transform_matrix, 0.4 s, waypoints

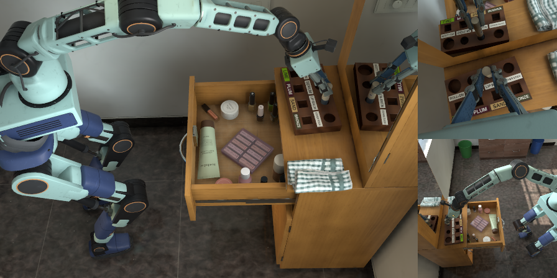R 797 -210 847, 49 -16 -86, -30 -95 0, 20. Base. Camera 281 -912 1817, 12 55 -83, 95 -30 -6
matrix: 0.817 -0.300 0.493 0.797 -0.256 -0.954 -0.155 -0.210 0.516 0.001 -0.856 0.847; gripper: 0.020
base: 0.000 0.000 0.000

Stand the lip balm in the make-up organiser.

matrix: 0.818 -0.299 0.491 0.796 -0.256 -0.954 -0.155 -0.210 0.515 0.001 -0.857 0.835; gripper: 0.012
